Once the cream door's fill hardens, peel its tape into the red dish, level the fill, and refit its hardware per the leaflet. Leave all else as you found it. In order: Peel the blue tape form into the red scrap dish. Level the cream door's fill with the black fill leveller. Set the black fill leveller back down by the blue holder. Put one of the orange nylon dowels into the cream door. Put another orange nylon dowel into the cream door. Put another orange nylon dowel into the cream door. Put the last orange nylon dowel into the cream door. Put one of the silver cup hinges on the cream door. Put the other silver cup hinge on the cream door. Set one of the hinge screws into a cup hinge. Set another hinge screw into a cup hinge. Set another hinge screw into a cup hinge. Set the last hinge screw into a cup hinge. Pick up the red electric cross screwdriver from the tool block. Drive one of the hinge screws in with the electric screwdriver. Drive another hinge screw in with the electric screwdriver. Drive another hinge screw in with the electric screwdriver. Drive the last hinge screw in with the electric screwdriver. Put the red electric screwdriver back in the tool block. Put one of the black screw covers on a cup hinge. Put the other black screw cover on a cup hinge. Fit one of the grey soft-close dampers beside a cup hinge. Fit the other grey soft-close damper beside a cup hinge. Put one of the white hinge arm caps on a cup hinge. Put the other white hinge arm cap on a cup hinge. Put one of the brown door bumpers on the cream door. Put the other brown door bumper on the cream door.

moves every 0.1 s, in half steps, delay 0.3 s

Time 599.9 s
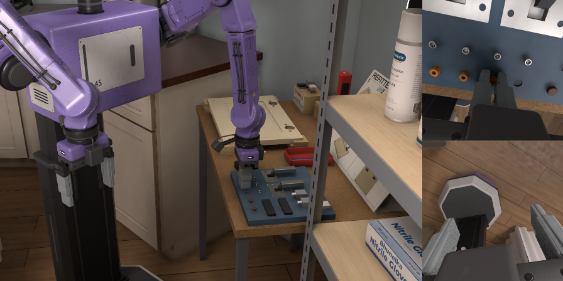C526 R439641479500600500433500425094e384524484 L528684558500600500516500401009e513547571

L501472504500500500497
L506444511500500500497
L516422538500500500497
L529416571500500500497
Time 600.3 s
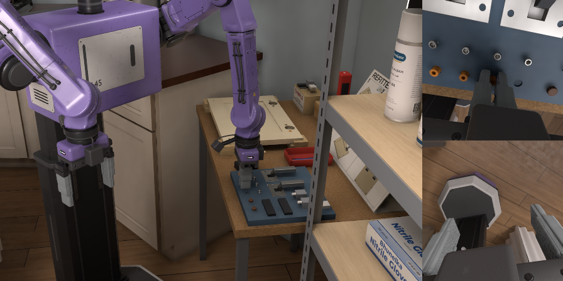C526 R439642479500600500433500425094e384524484 L528683558500600500516500401009e513546571

L543430605500500500497e517436602
L553450626
L556472637
L558486643
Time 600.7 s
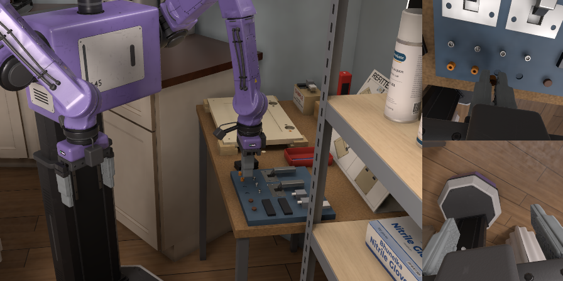C526 R439642479500600500433500425094e384524484 L531672564500600500516500401009e512536581

L558494643
L558498645
L560500647
L560500647
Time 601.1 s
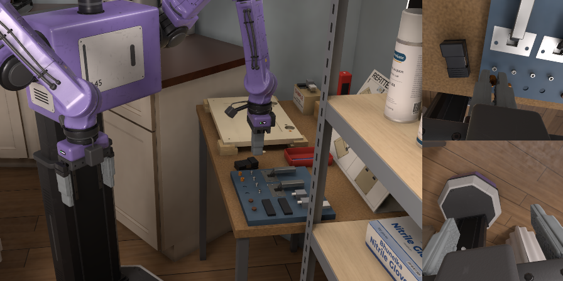C526 R439641479500600500433500425094e384524484 L539667584500600499516499401009e518532599

L561502648
L561502648501500499497
L561502648501500499497
L561500648501500499497
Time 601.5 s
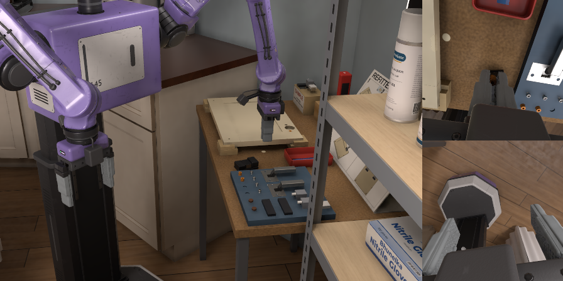C526 R439641479500600500433500425094e384524484 L548667606499600499516499401009e522533616

L561500648
L560502647503500500497
L560510644503500500497
L554520636503500500497
